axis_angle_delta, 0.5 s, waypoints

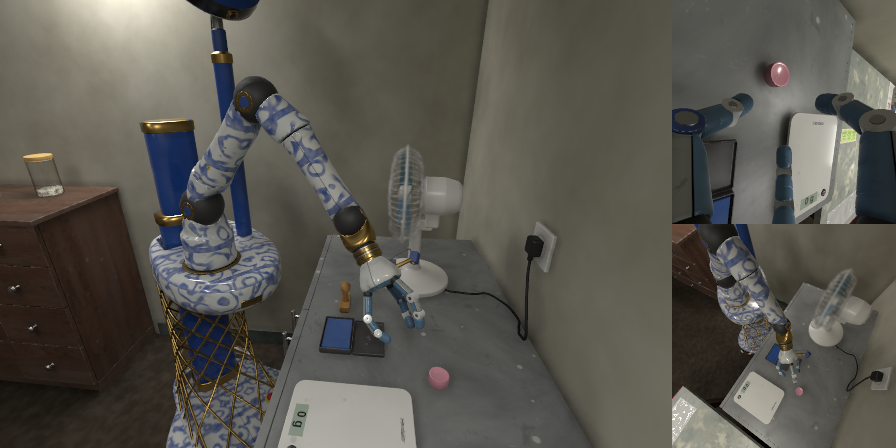R 603 204 895, 71 -2 -70, 37 -84 40, 68, tips 0 -42 147, 36 21 147, -37 21 147. Camera 954 -238 1350, -73 56 -38, 61 79 -1

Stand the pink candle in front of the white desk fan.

position: 5.5 0.8 -1.6; rotation: 0.61 0.36 0.71 3.7; gripper: 6.8; thumb: 0.0 0.0 0.0; index: 0.0 0.0 0.0; middle: 0.0 0.0 0.0
